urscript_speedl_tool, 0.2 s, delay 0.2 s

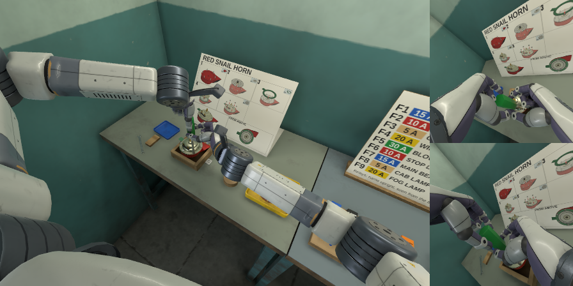R -76 482 487, -88 31 37, 39 0 92, 11, tips 15 28 124, 15 64 125, 6 45 63, -10 43 56, -22 42 51. L -81 440 489, 0 100 0, 5 0 -100, 24, tips 15 -19 124, 15 -74 126, 6 -44 74, -10 -40 66, -22 -39 60. Base. Head 24 48. Camera 646, 0 74 67, 100 0 0

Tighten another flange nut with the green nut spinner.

speedl(in_tool([0.000, 0.000, 0.000, 0.00, 0.00, 0.00]), a=5) # right
rq_move(255) # right
set_thumb([0.000, 0.000, 0.000]) # right
set_index([0.000, 0.000, 0.000]) # right
set_middle([0.000, 0.000, 0.000]) # right
set_ring([0.000, 0.000, 0.000]) # right
set_little([0.000, 0.000, 0.000]) # right
speedl(in_tool([-0.003, 0.004, -0.001, 0.00, 0.00, -0.70]), a=5) # left
rq_move(189) # left
set_thumb([0.000, 0.000, 0.000]) # left
set_index([0.000, 0.000, 0.000]) # left
set_middle([0.000, 0.000, 0.000]) # left
set_ring([0.000, 0.000, 0.000]) # left
set_little([0.000, 0.000, 0.000]) # left
set_base([0.000, 0.000, 0.00])
set_head([0.00, 0.00])
